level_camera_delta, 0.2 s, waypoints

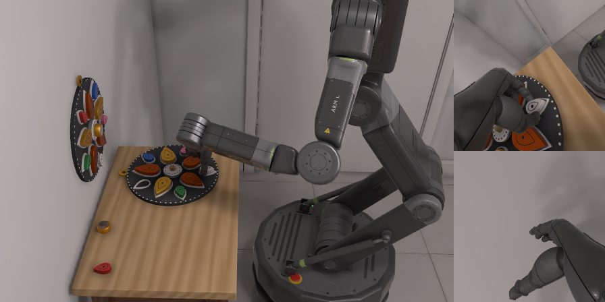R -152 373 1487, -80 19 -56, -59 -11 80, 96, tips 15 -12 123, 21 106 124, 4 106 125, -13 107 122, -28 104 102. L -61 897 1095, 0 100 0, -3 0 -100, 10, tips 15 -28 124, 15 -62 125, 7 -45 62, -10 -42 56, -22 -42 51. Base. Camera 1685, 0 61 79, 100 0 0

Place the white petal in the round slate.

R500500500 L500503500500500500490t501485495i502514495m500500500r500500500l501501500 B500500500
